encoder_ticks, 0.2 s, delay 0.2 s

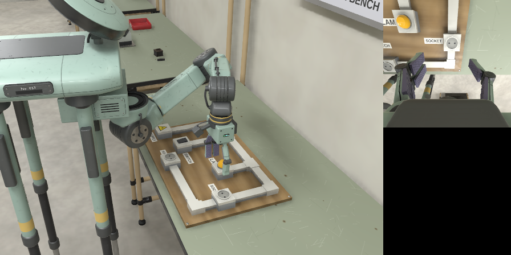R joints -30 112 62 124 -124 -98 -112, 478 -216 169, 0 0 -100, 18 -98 0, 90. Torso joints 612. Base. Camera 219 -1154 876, 16 84 -52, 98 -18 0
1709,3323,2754,3459,636,929,768,90,612,0,0,2048

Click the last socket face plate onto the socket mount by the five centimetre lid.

done
